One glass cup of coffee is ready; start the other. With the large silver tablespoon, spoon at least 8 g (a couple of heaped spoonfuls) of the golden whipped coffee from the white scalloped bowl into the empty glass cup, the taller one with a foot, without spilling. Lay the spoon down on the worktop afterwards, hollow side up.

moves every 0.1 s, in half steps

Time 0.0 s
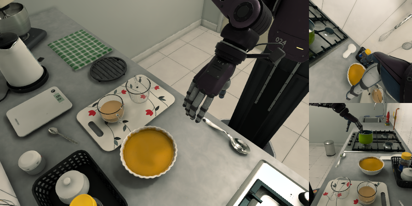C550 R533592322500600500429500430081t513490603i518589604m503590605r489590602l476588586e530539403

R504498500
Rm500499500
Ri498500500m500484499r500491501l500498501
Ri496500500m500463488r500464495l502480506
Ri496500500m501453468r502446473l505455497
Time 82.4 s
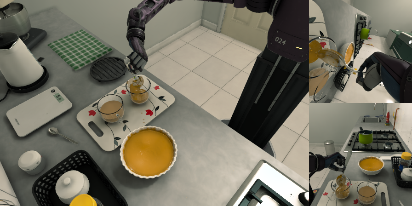C550 R477608376445553436573493432000t513534590i516542592m506538553r491536547l482535542e526577468

R503460499
R508582501e498516495
R504594500
R497504501
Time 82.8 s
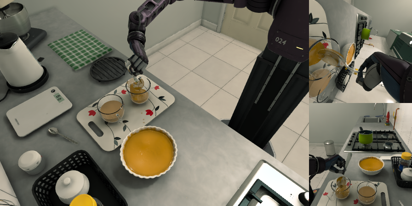C550 R478614376445553436573493432000t513534590i516542592m506538553r491536547l482535542e526577468

R502458501
hold
R504494500
R501498498
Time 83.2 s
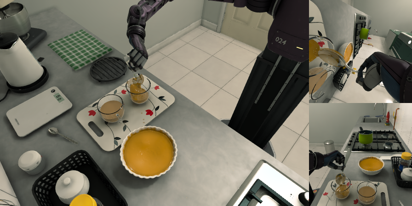C550 R478609377445553436573493432000t513534590i516542592m506538553r491536547l482535542e526576469

hold
hold
hold
hold
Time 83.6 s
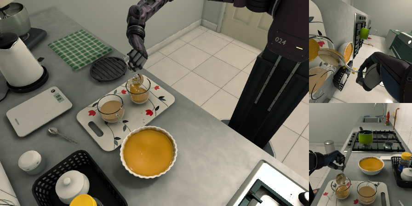C550 R477609377445553436573493432000t513534590i516542592m506538553r491536547l482535542e526576469

hold
hold
hold
hold
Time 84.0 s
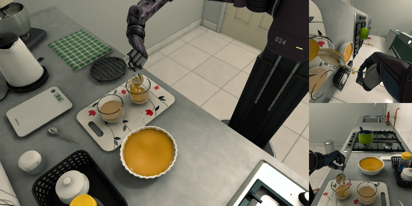C550 R477609377445553436573493432000t513534590i516542592m506538553r491536547l482535542e526576469

hold
hold
R500494496505506498500
R496492492511512493500
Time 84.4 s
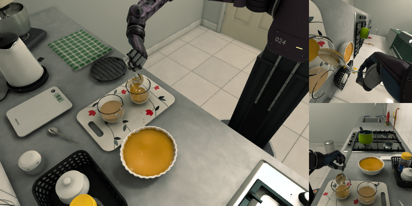C550 R477609376444555438571494430000t513534590i516542592m506538553r491536547l482535542e526576469

R494488487519520488500
R492486486525524484500
R491484484530528483500
R492486482531526486500
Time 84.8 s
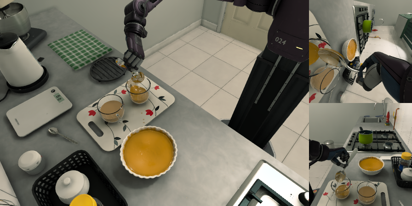C550 R475607374442569457559500419000t513534590i516542592m506538553r491536547l482535542e524572465

R497488480533524487500
R505492476535522485500
R515496471539516487500
R523502466541512488500
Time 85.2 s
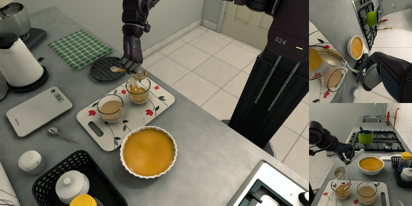C550 R476607371445582483549515414000t514534590i516542592m506538553r491536547l482535542e520566455

R534506459543504488500
R544512457542500490500
R554516454541494492500e492470414
R561520452541490494500e497472411
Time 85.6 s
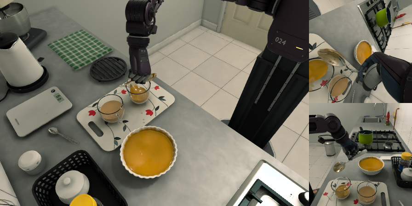C550 R484610363450587506551535422000t514534590i516542592m506538553r491536547l482535542e518560440

R568524449540486496500e501478406
R573528448540484496500e506486404
R577536448539480498500
R580542446537478499500e518492400
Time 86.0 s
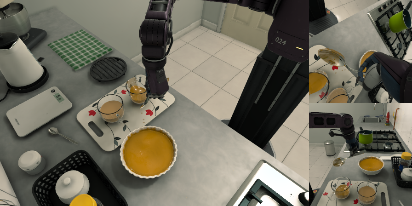C550 R497616353450584523560552440000t514534590i516542592m506538553r491536547l482535542e519557421

R587552445533474502500e525494394
R589556444532472501500e531504394
R591562444529470502500
R590568446527470502500e543526396
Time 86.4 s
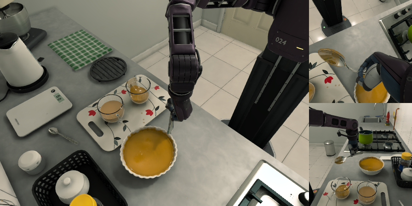C550 R514627343444577530569563465000t514534590i516542592m506538553r491536547l482535542e524558400

R590570448523470502500e550526399
R587570451521472501500e555534403
R580564457518474503500
R567556463516476504500
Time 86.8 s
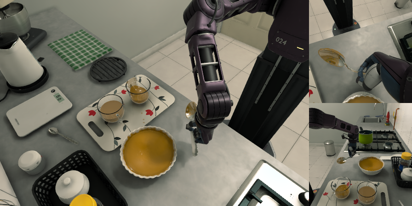C550 R529640334438572530572568487000t514534590i516542592m506538553r491536547l482535542e534564382

R554542471510480502500
R539530480508486501500
R522516491
hold
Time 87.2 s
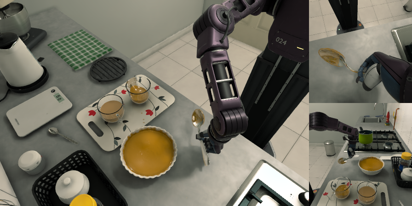C550 R535646330435570528572569496000t514534590i516542592m506538553r491536547l482535542e541570374

hold
R502498501
Rt509525476i505480485
hold
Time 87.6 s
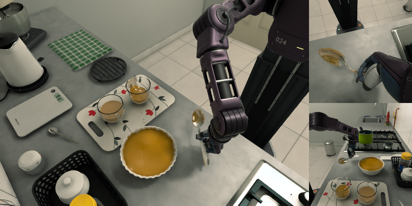C550 R535646330435570528573569496000t514534590i516542592m506538553r491536547l482535542e541570374

hold
hold
hold
Rt504525478i506479483
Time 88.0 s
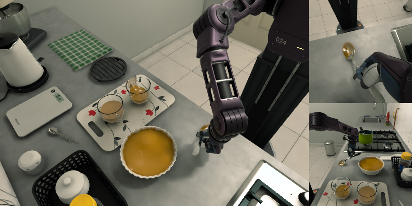C550 R535646330435570528573569496000t523541586i516542593m506538553r491536547l482535542e541570374

hold
Rt496509498i505483481
Rt495502507
Ri504484483
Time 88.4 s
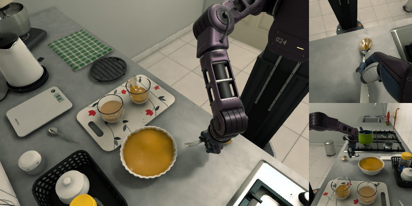C550 R535645330435571528573568496000t524551577i517537589m506538553r491536547l482535542e541570374

R502500501499500502500
hold
Rt494502505i505483481l499500500
hold
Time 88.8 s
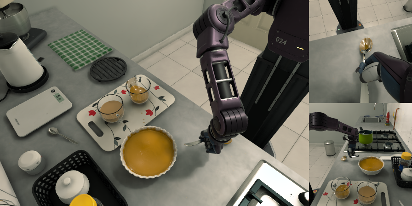C550 R535646330435570528573569496000t524551578i517537589m506538553r491536547l481535542e541570375

hold
hold
hold
Rt494501506
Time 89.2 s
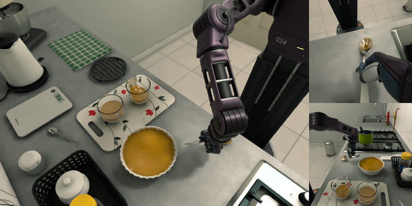C550 R535646330435570528573569496000t524551577i517537589m506538553r491536546l481535542e541570375

hold
hold
R503506499497500501500
R503512499497500503500
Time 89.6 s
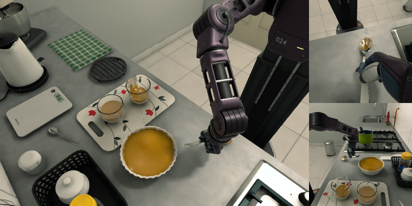C550 R535646330435571528573569495000t524551578i517537589m506538553r491536546l481535542e541570375

R502520501495500502500
R504522501492500504500t494501507i505483480
R502524501492500504500
R504524501492500504500
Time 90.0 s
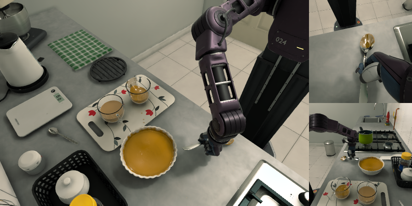C550 R535651330434571525572569493000t524551582i517534589m506538553r491536546l481535542e540571375

R502520501t495508496i504486483
R502516501495500502500t495506495i504487485
R502512501495500502500t491485508i499508502m500499503r500499503l501499503
R502508501m500499505r500498505l502499504
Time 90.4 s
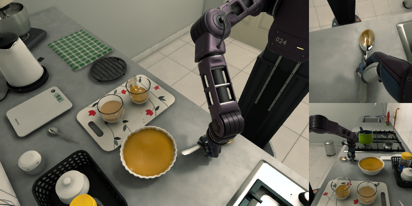C550 R535654330433571522571570490000t524551582i517537591m506537554r491535548l481534544e540573376

Rt491485509m500499506r500498506l502499505
Rm500500506r500499505l501499504
Rr500500504l500499503
hold
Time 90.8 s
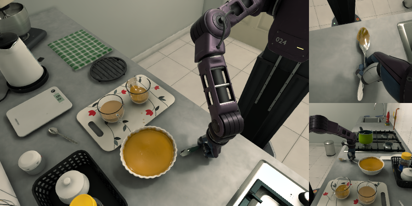C550 R535654330433571522571570490000t522548583i516540592m506537561r492534554l482533549e539573376

Rm500500502l500500501
Rl500500501
Rt492485509i499506501
R504498500501500498500t492474510i498517501
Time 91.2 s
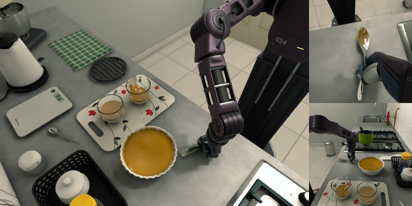C550 R535654330433571522571570490000t522547583i516542592m506536562r492534555l482533550e539573376

Rt492466509i497526501
R504496501t492466507i497525499
R504496501t496480500i498519498m499500500
R504498500t498490499i498517499
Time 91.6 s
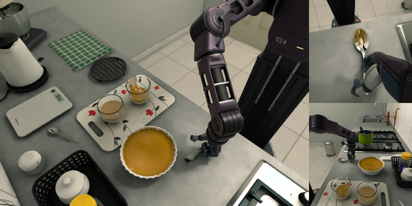C550 R535653330434571522571569490026t514511591i514563591m505537562r492534555l482533550e539573376

R507500498i498515499
R511500498i498514500
R515496499i499513500
R518492498i499511500
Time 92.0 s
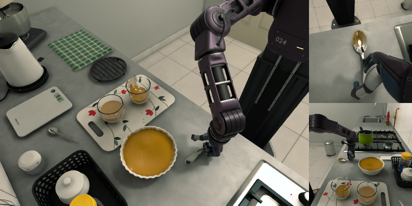C550 R536652330434572522572569490034t513509591i512573590m505537562r492534555l482533550e539572376

R516480497
R513466499
R509442499i500496501
R506424500i501492501
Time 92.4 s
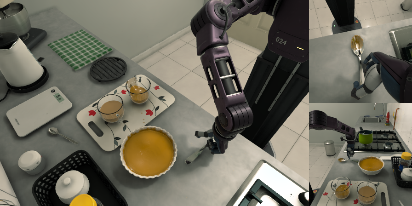C550 R538644329434571522571570490035t513509591i512577591m505537562r492534555l482533550e539568376

R504408501i501492501
R502400501
R502408501
R503422499e507450509
